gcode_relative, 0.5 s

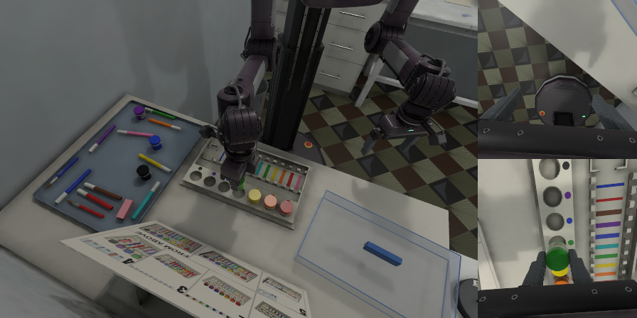R 477 -336 91, 0 0 -100, -85 53 0, 34. L 433 95 98, 0 0 -100, 0 -100 0, 110. Base. Camera 813 -396 670, -57 10 -82, 14 99 2

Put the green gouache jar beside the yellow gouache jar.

T1 G91 G1 X0.4 Y1.3 Z-1.3 A-0.2 B0.0 C0.3 S0.0
